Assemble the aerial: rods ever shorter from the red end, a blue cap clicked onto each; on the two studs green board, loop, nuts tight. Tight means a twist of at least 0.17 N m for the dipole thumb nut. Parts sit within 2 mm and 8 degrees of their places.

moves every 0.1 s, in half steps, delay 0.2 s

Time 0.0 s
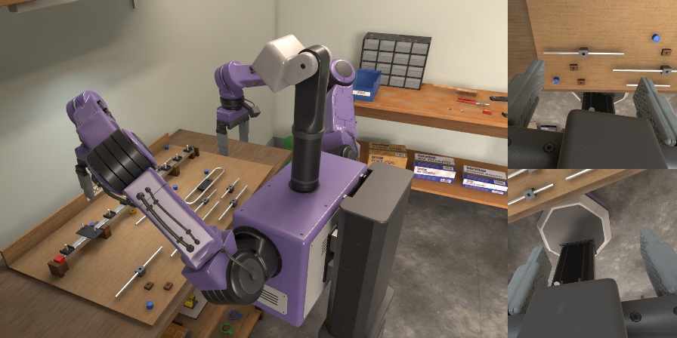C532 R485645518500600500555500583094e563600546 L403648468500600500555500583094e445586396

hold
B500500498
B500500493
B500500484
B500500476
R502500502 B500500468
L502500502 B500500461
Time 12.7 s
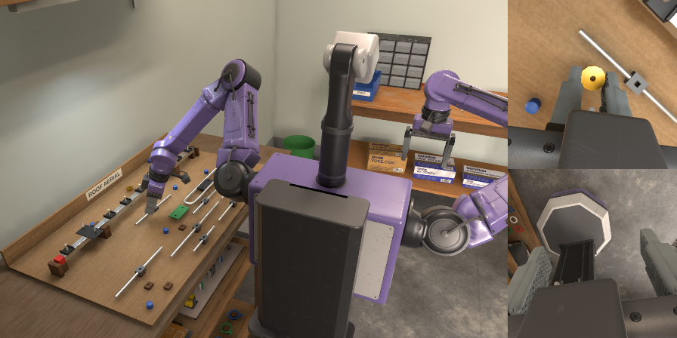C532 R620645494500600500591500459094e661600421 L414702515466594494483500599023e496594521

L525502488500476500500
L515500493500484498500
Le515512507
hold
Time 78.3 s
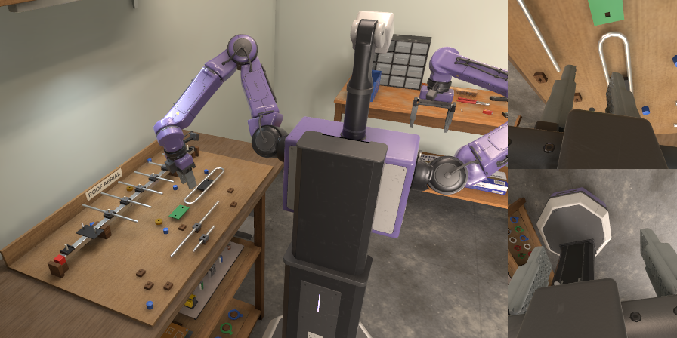C532 R644645548500600500591500459094e685600476 L446688527517597518429499570034e487585559

L554506369502462496500e386588501
L558514375504464496500e372608484
L554536393504470498500e371626470
L543558414502478498500e385636463
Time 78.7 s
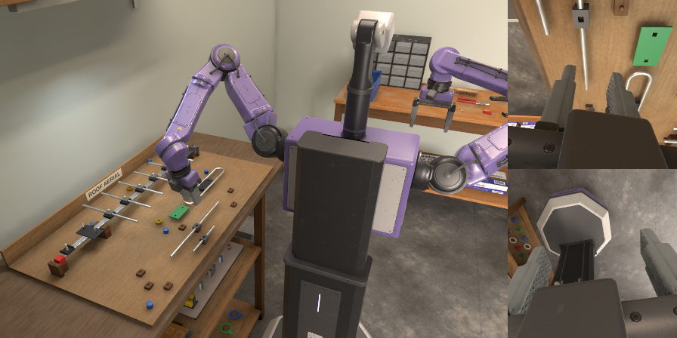C532 R644645549500600500591500459094e685600476 L454688504515596525415500553034e469598559

L528566446e418616473
L516556473498494498500e453586484
L505532490
hold
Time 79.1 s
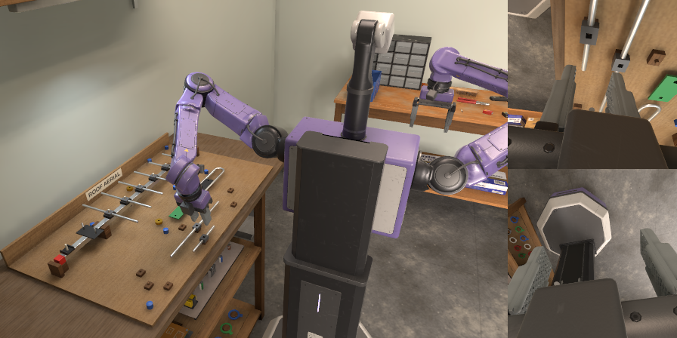C532 R644644548500600500591500459094e685600476 L460697491513595529409500542034e453618554

hold
L500500500
hold
hold
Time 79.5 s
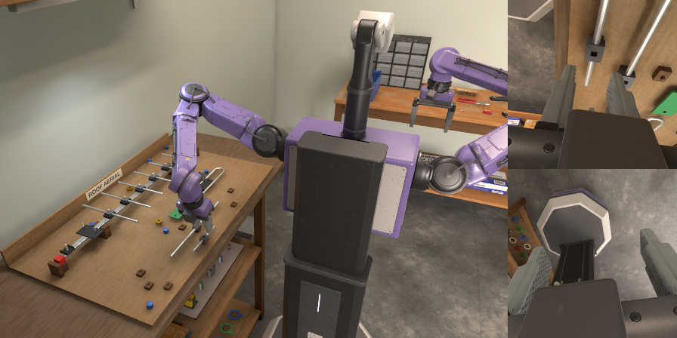C532 R644645548500600500591500459094e685600476 L461700490513595528409501541034e452620554

L502512502
L502524502e494520496
L504540502502500502500e488532497
L502544502e486542497
L502538502e490534497
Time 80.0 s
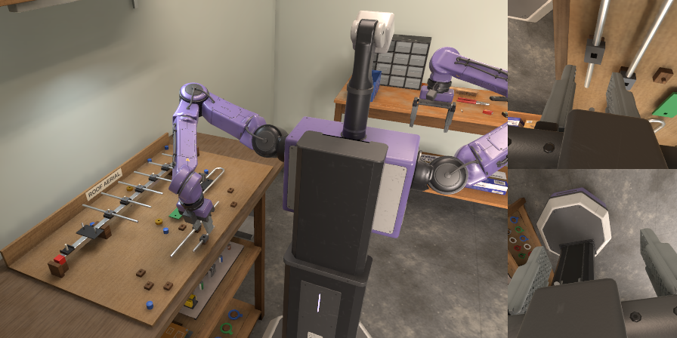C532 R644645548500600500591500459094e685600476 L461702490513595528409500541034e451623554

L500526500e494522498
L500514500e498510500
Le498504500
L500502500
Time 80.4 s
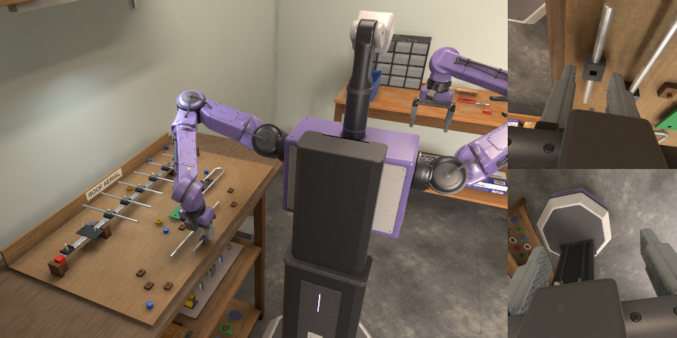C532 R644645549500600500591500460094e685600476 L461708491513595529409500541034e449627554

hold
hold
hold
L500500500500500500466
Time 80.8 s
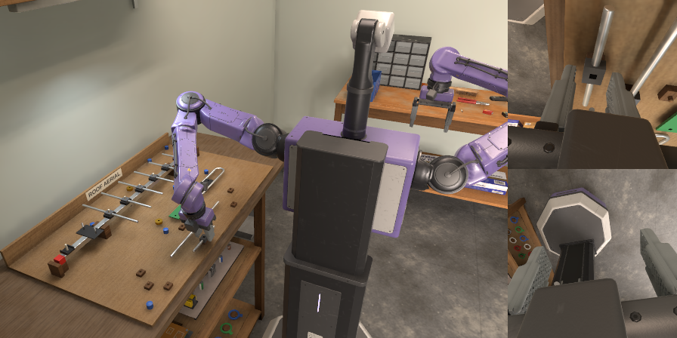C532 R644645549500600500591500459094e685600476 L461709491512595529409499541034e449628554

hold
hold
hold
L500494498
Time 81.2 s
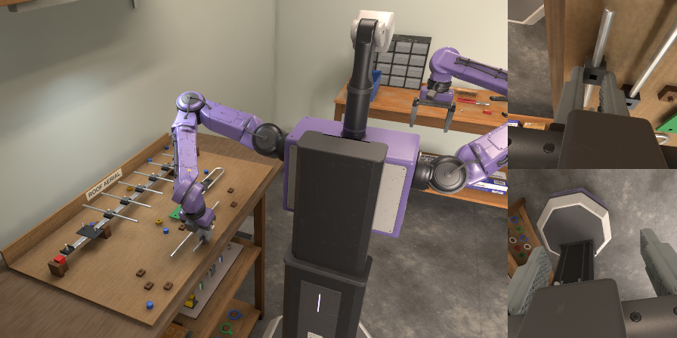C532 R644645548500600500591500459094e685600476 L461709491512595529409499541019e449628554

L500484498
L500460500e509494515
L498432504500502500500e516492527
L493406515498506500500e529482542
L485392533500512498500e543464555
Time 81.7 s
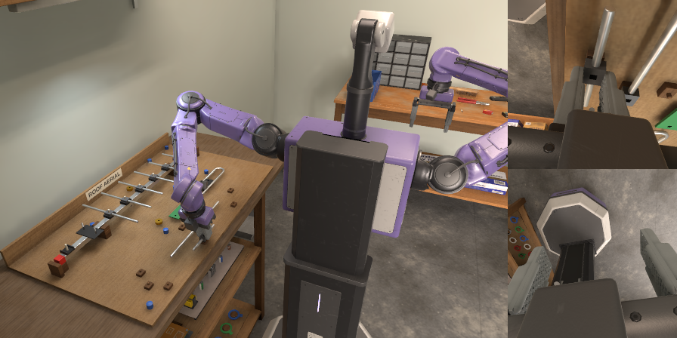C532 R644645548500600500591500459094e685600476 L461705491512595528409499541019e451627555

L473404558500522498500e564448569
L461436587502532498500
L455468610502540500500
L456488622502544500500
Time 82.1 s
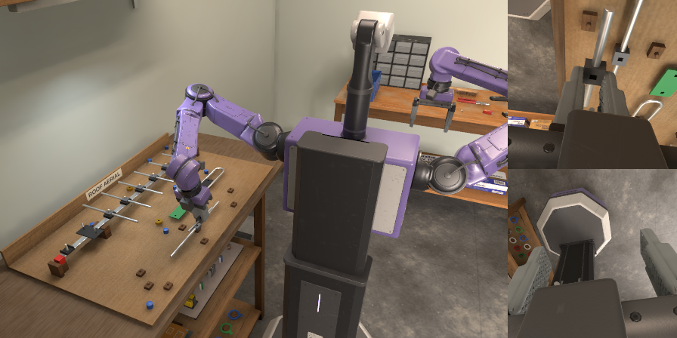C532 R644644548500600500591500459094e685600476 L458689497515595526413500549019e460619566

L460496628500546500500
L464500629500546500500
L468500631500546500500
L472500631502546500500
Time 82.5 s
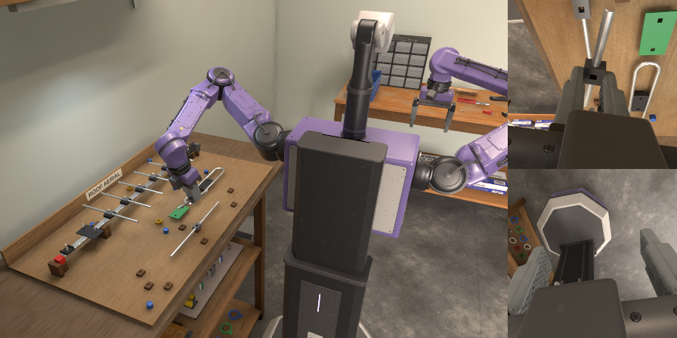C532 R644645549500600500591500459094e685600476 L451686517522595522428501569019e479612578

L475500632502546500500e584482525
L476500632502546500500e574488520
L476500632502546500500e564494517
L476498632502546502500e551494510
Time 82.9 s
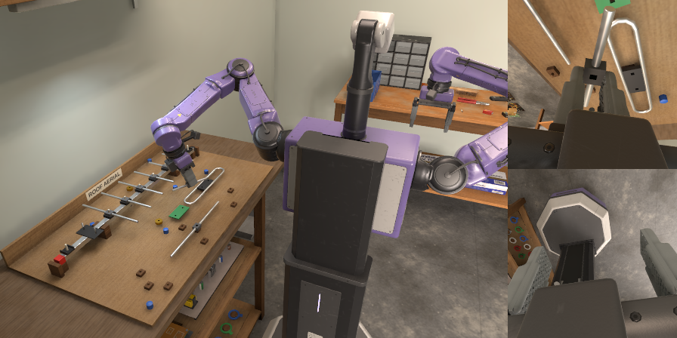C532 R644645548500600500591500459094e685600476 L446686539527595515449501586019e494608583

L476500632502546502500e539498507
L476500632502546500500e527500506
L477500634502546500500e514504505
L475500634502546500500e506508506
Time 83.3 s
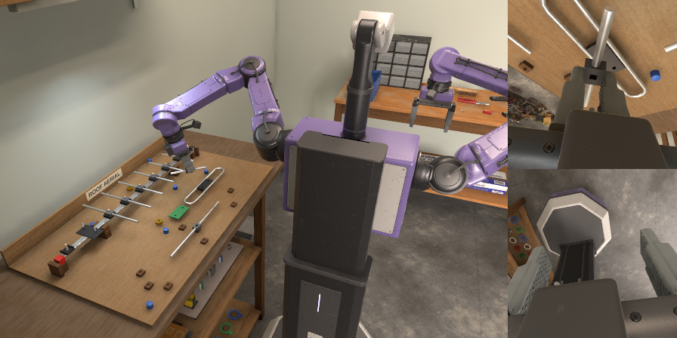C532 R644645549500600500591500460094e685600476 L443686561530595507474501596019e501608585

L475500634504546500500e494510504
L475500632504544500500e484514503
L475500632502544500500e474518504
L474500630502544500500e466524503
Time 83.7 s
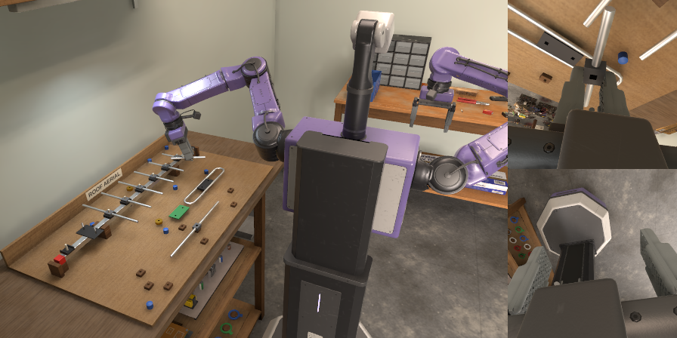C532 R644645549500600500591500459094e685600476 L439686583531595499501501600019e501610586

L476502626502544500500e458528503
L477504618502542500500e452534502
L480506600502534500500
L484508572504524502500
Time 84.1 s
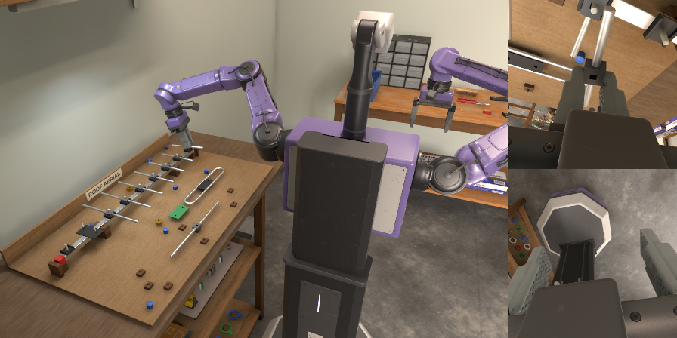C532 R644645549500600500591500459094e685600476 L435687605530595491526501596019e495614586

L489506543504514500500
L493504519
hold
hold
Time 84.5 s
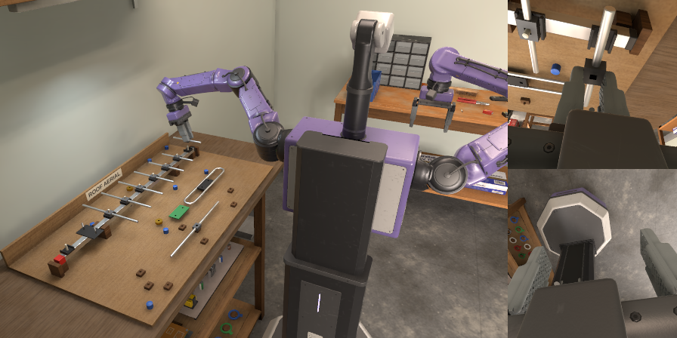C532 R644645549500600500591500459094e685600476 L433688617529595488540500592019e490618586

hold
L500510500500500502500
L500520500498500502500
L500532500
